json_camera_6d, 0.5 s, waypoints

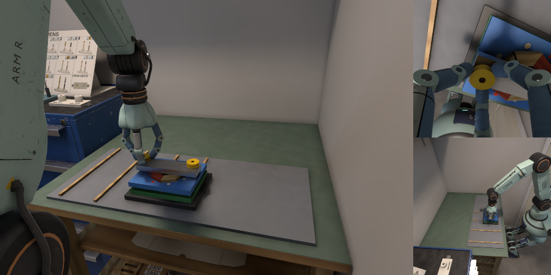R -165 50 688, 4 92 40, 91 13 -40, 26, tips 0 -21 147, 19 11 146, -18 11 146. Base. Camera 417, -4 -91 -41
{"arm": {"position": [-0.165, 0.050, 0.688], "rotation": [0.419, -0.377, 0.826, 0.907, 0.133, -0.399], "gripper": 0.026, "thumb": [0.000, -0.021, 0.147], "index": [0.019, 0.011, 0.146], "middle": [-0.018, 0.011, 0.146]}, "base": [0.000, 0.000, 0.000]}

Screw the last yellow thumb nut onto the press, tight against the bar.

{"arm": {"position": [-0.164, 0.050, 0.687], "rotation": [0.980, -0.111, 0.167, 0.197, 0.385, -0.902], "gripper": 0.032, "thumb": [0.000, -0.025, 0.147], "index": [0.022, 0.013, 0.146], "middle": [-0.021, 0.012, 0.146]}, "base": [0.000, 0.000, 0.000]}
